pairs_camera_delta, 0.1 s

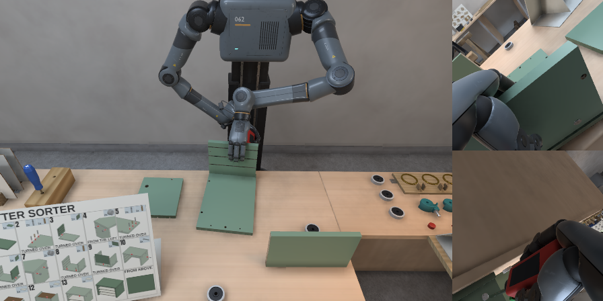R 94 -31 1312, -9 61 -79, 86 45 24, 36, tips 11 21 122, 26 70 124, 6 76 124, -15 69 121. L 33 14 1126, -1 78 62, 15 -61 78, 30, tips 16 -25 123, 26 -71 125, 6 -71 125, -15 -70 121. Base. Camera 830, 1 -78 -62

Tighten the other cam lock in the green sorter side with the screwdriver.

R: position x=+0 y=+0 z=+0 grip=-15 thumb thumb_x=+8 thumb_y=+46 thumb_z=-20 index index_x=-2 index_y=-28 index_z=-11 middle middle_x=+0 middle_y=-16 middle_z=-5 ring ring_x=+1 ring_y=-8 ring_z=-2 | L: position x=+27 y=+3 z=-3 rotation rx=+0.1 ry=+0.0 rz=-0.1 grip=-3 thumb thumb_x=+0 thumb_y=+0 thumb_z=+1 index index_x=+0 index_y=+2 index_z=+0 middle middle_x=+0 middle_y=+2 middle_z=+0 ring ring_x=+0 ring_y=+0 ring_z=+0 | base forward=+0 left=+0 turn_left=+0.0
